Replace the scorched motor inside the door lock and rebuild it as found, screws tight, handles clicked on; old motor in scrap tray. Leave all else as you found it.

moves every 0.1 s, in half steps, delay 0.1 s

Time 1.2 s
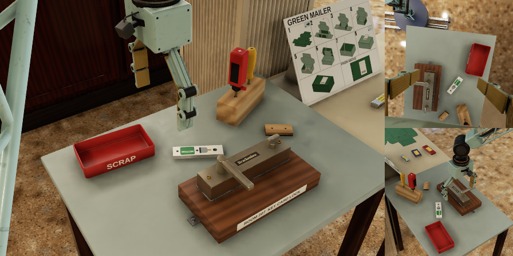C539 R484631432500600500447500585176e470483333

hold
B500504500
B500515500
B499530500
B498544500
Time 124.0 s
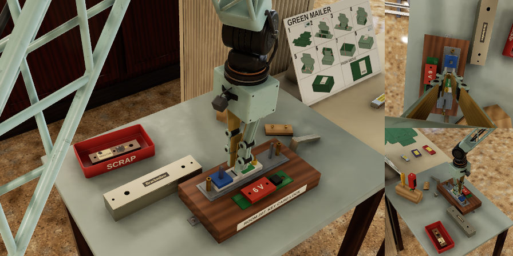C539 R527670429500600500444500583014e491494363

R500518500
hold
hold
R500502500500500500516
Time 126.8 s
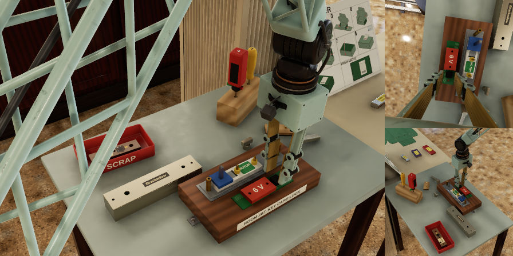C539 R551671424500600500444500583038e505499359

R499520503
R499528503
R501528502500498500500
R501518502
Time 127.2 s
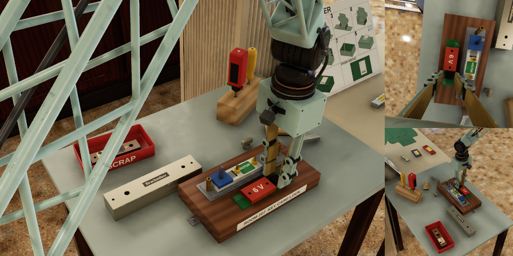C539 R551675425500600500444500583038e506502361

R500506500
hold
hold
R500502500500500500478
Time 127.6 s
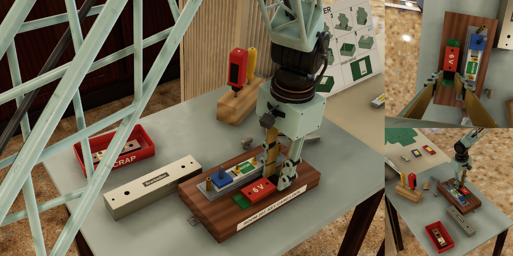C539 R551677425500600500443500582038e507503361

hold
hold
hold
hold
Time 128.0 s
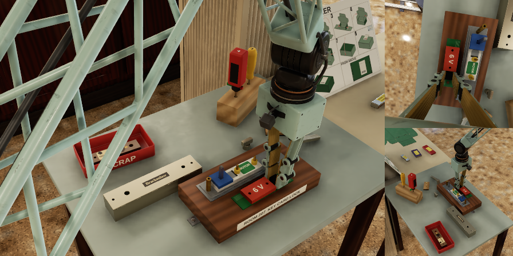C539 R551677425500600500443500582023e507503362

hold
R500498500500500500492
R500492500
R500478500
R498442501
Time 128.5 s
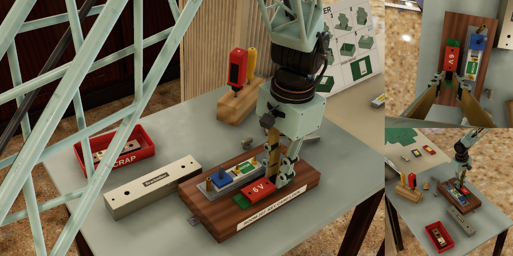C539 R551677425500600500443500582023e506503361

R497410507
R489404529498502501500
R480426559
R472472577
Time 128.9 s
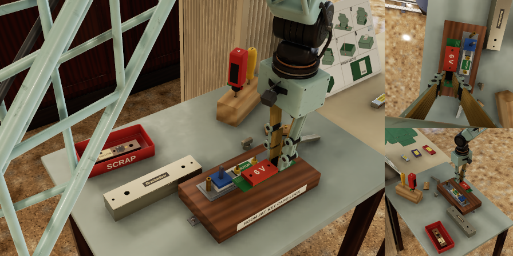C539 R550661427500600501444499583023e501495356

R474508576
R483524550
R493516519
hold
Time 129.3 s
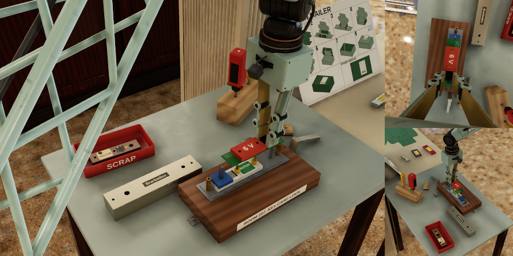C539 R545659441500600498444502583023e498500364

hold
hold
hold
R500502500500502500500
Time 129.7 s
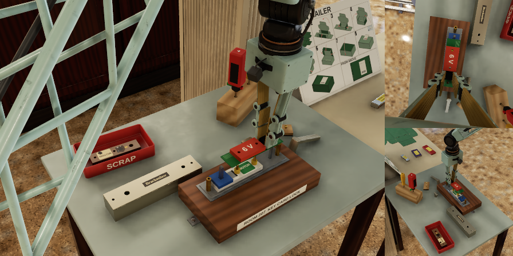C539 R545659441500600500444500583023e498499363

R500506500
R502512499
R502518499
R500524500
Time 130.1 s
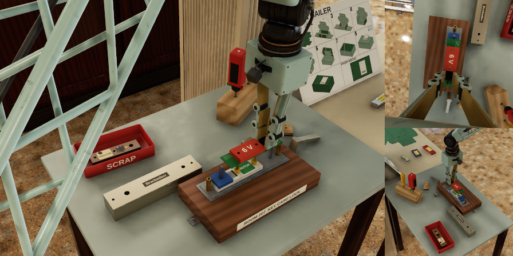C539 R545661441500600500445500583023e498500364

R499530503
R501528502
R500522500
R499518498
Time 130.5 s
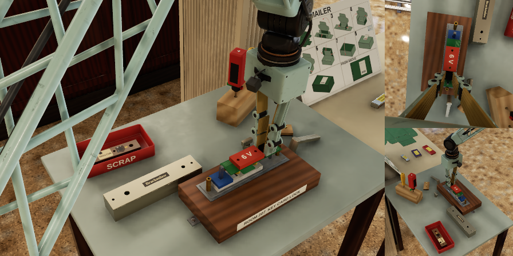C539 R545667442500600500445500583023e500503366

R500518500
R500512500
hold
hold
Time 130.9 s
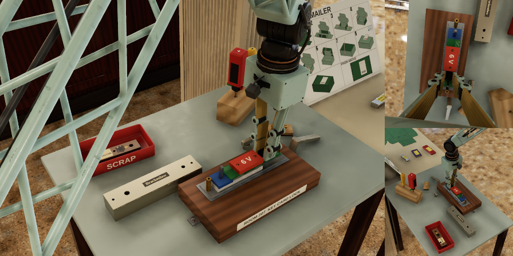C539 R545670441500600500445500583023e500505367

R500500500500500500515
hold
hold
hold
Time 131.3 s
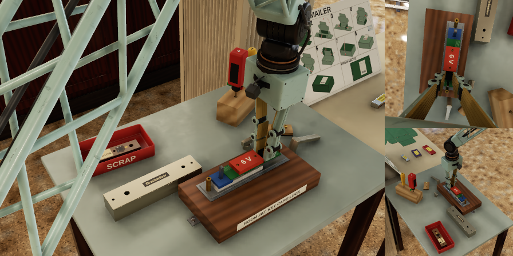C539 R545670441500600500445500583023e500505367

hold
hold
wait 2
R500480500500500500535
R494460499
